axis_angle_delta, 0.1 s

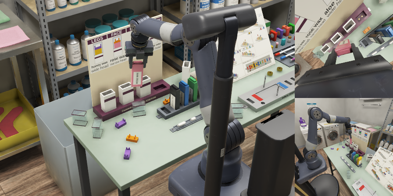R 591 6 248, 26 -6 -96, -44 -90 -6, 47. Base. Camera -764 875 1245, 67 -45 -59, -57 -82 -2

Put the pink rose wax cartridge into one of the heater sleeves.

position: 1.6 1.0 0.6; rotation: 0.01 -0.09 1.00 9.0; gripper: 3.7
base: 0.0 0.0 0.0
